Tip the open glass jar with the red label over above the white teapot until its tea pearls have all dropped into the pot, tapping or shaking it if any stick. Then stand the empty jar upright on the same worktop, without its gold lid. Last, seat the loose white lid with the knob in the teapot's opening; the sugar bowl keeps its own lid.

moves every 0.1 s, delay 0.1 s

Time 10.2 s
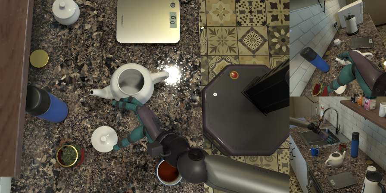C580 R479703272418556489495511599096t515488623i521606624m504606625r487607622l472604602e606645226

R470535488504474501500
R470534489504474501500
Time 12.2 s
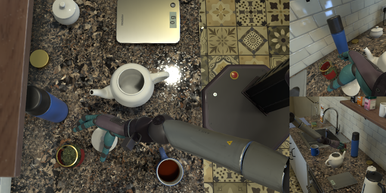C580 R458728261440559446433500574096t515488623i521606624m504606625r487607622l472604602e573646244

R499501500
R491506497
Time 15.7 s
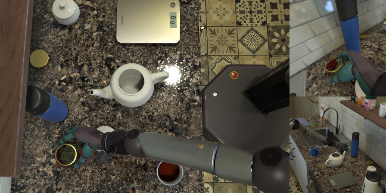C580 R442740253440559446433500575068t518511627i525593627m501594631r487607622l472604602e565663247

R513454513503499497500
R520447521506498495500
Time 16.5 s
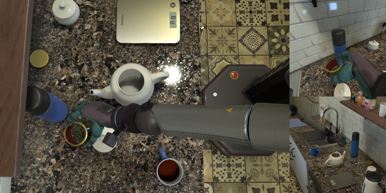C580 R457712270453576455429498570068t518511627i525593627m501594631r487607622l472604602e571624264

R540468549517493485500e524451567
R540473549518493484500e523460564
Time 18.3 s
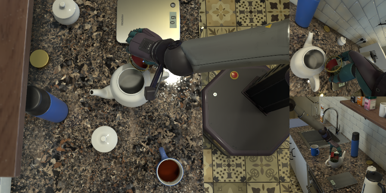C580 R498714323512598514414504551068t519511627i525593627m501594631r487607622l472604602e582602298

hold
hold
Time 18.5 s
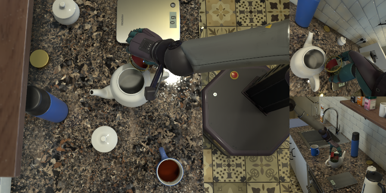C580 R498714323512598514414504550068t519511627i525593627m501594631r487607622l472604602e582602298

hold
hold
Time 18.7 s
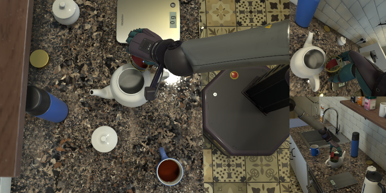C580 R498714323512598514414504550068t519511627i525593627m501594631r487607622l472604602e582602298

hold
hold
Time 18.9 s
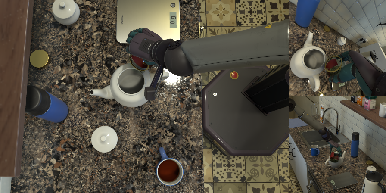C580 R498714323512598514414504550068t519511627i525593627m501594631r487607622l472604602e582602298

hold
hold
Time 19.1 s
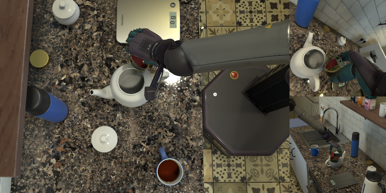C580 R498714323512598514414504551068t519511627i525593627m501594631r487607622l472604602e582602298

hold
hold
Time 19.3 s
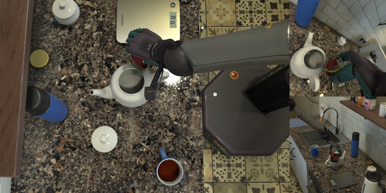C580 R498714323512598514414504551068t519511627i525593627m501594631r487607622l472604602e582602298

hold
hold
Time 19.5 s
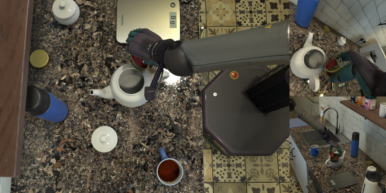C580 R498714323512598514414504551068t519511627i525593627m501594631r487607622l472604602e582602298

hold
hold
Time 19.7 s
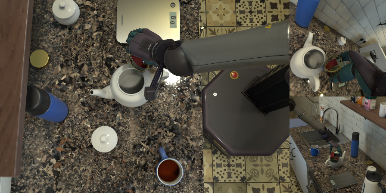C580 R498714323512598514414504550068t519511627i525593627m501594631r487607622l472604602e582602298

hold
hold
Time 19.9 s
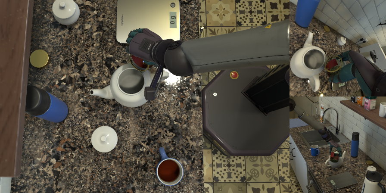C580 R498714323512598514414504551068t519511627i525593627m501594631r487607622l472604602e582602298

hold
R501498499506499497500
R500498498512499493500e492506491
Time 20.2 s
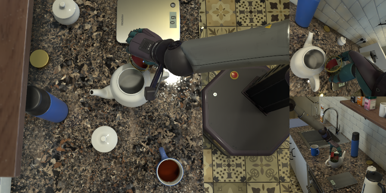C580 R498714323512598514414504551068t519511627i525593627m501594631r487607622l472604602e582602298

R499498495517499490500
R497499493520500488500
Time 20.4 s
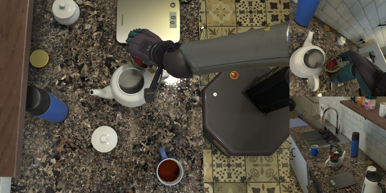C580 R498714323515597519414504550068t519511627i525593627m501594631r487607622l472604602e581602297

R497500492521500487500
R496501491522500487500
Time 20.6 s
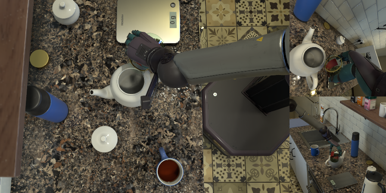C580 R498714322521594528414504550068t519511627i525593627m501594631r487607622l472604602e579604294

R496501491522500487500
R496501491522500487500
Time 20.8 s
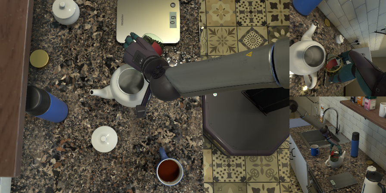C580 R497714321527588539414504551068t519511627i525593627m501594631r487607622l472604602e575608290

R496500491522500487500
R496500491522500487500
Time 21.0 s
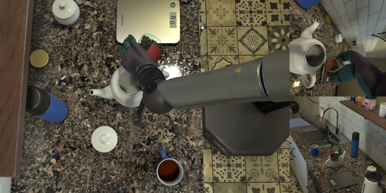C580 R497714321533580549414504551068t520511628i525594627m501594631r487607622l472604602e572612286

R496499491521500487500
R496499491519500488500
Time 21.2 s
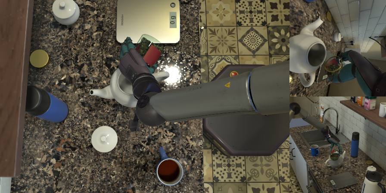C580 R496714319539571558415504552068t520511628i525594627m501594631r487607622l472604602e569616282

R497499492516500490500
R497499493514500491500
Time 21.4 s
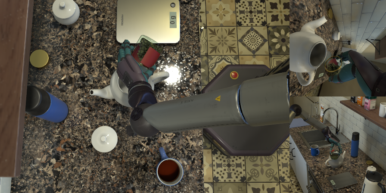C580 R496713318543562566415504552068t520511628i525594627m501594631r487607622l472604602e566621278

R498499494513500492500
R497498495512500493500
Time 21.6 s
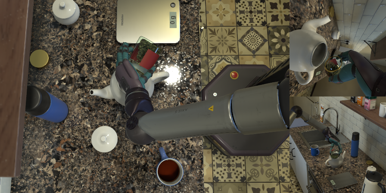C580 R495713317546554570415504553068t520511628i525594627m501594631r487607622l472604602e564625275

R498499495511499494500
R498499495511499494500
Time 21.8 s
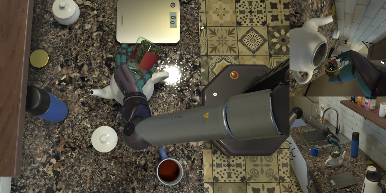C580 R495713316548547574415504553068t520511628i525594627m501594631r487607622l472604602e562628273

R499499496511500493500
R498499496511500493500
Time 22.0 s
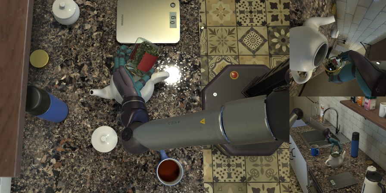C580 R494713316549541577415504553068t520511628i525594627m501594631r487607622l472604602e561631271

R498500496511500493500
R498500496511500493500e492522493
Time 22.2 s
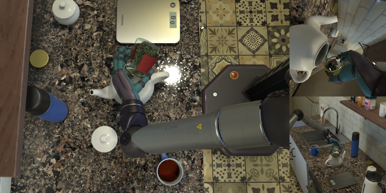C580 R494712315551535579415504553068t520511628i525594627m501594631r487607622l472604602e560635269

R499500496511500494500e492522494
R499500496511500493500
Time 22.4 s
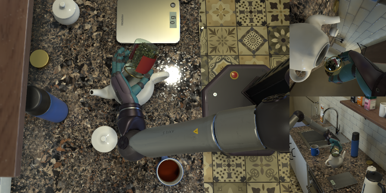C580 R493712314552528581415504553068t520511628i525594627m501594631r487607622l472604602e559638268

R499500497511500493500
R499500496511500493500
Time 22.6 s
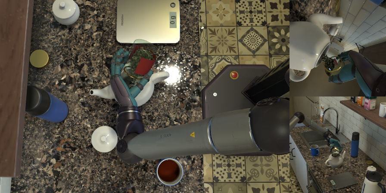C580 R493712314553521582416503553068t520511628i525594627m501594631r487607622l472604602e558641267

R499501497511500494500
R499501496511500494500
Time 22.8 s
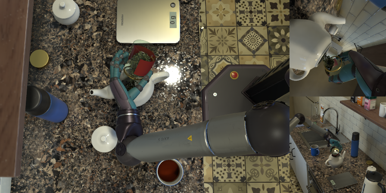C580 R493712313554514583416504554068t520511628i525594627m501594631r487607622l472604602e557645266

R499502496512500493500
R498501496512500493500
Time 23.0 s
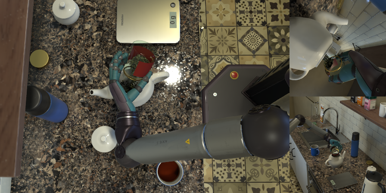C580 R492712313554507584416503554068t520511628i525594627m501594631r487607622l472604602e556648265

R498502496513500492500
R498502496514500492500
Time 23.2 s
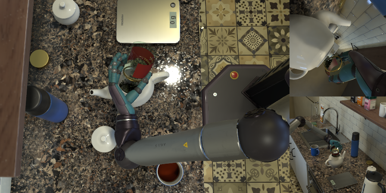C580 R492712312554500584416503554068t520511628i525594627m501594631r487607622l472604602e555652263

R499503496514500491500
R499503496515500491500
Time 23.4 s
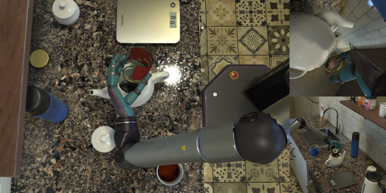C580 R491712311554491584416503554068t520511628i525594627m501594631r487607622l472604602e555657262

R499503496513500492500
R499503496512500493500
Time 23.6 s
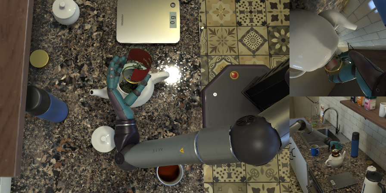C580 R491712310553482583416502555068t520511628i525594627m501594631r487607622l472604602e554662261

hold
hold
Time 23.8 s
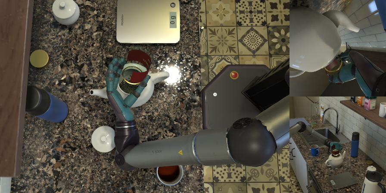C580 R490713310553474581416502555068t520511628i525594627m501594631r487607622l472604602e554666261

hold
hold
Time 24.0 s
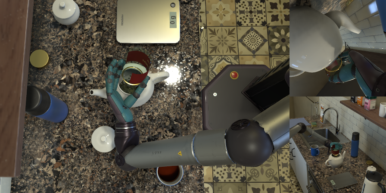C580 R490713309552471580416502555068t520511628i525594627m501594631r487607622l472604602e554668261

hold
hold
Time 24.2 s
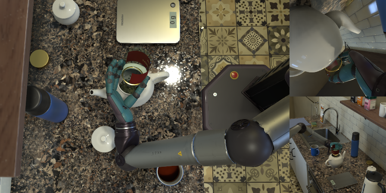C580 R490713309552470580416502555068t520511628i525594627m501594631r487607622l472604602e554668261

hold
R499493497496500503500
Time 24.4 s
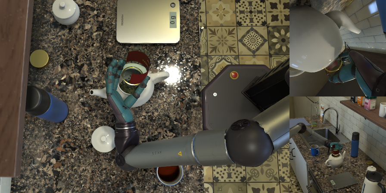C580 R490713309552470580416502555068t520511628i525594627m501594631r487607622l472604602e554668261

R496487494492500506500
R493484489486500510500
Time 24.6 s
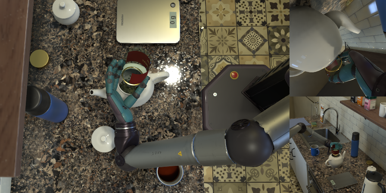C580 R490712309552472581416502555068t520511628i525594627m501594631r487607622l472604602e554668261

R492485486482500513500
R491488484480500515500
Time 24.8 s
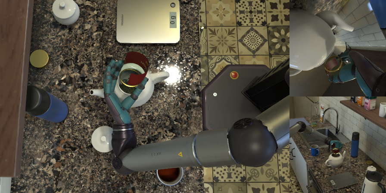C580 R489710307553481582416501555068t520511628i525594627m501594631r487607622l472604602e554665261

R490490483479500516500
R490492483479500516500
